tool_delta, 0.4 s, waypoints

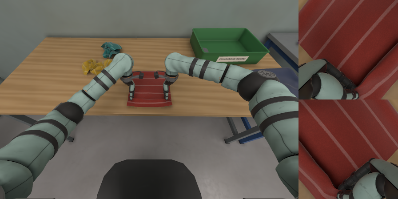R 94 510 346, 3 73 -69, -3 69 72, 0, tips 14 32 105, 19 42 106, 6 40 105. L -97 512 345, -3 73 -68, -3 -68 -73, 0, tips 13 -34 105, 17 -44 106, 5 -43 105. Base. Head 0 48. Camera 534, 0 84 55, 100 0 0

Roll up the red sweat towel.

R501503497469499498540t499479499i499524500m498526500 L501495497530499502538t499523500i500478499m498480500 B500500500 E500500
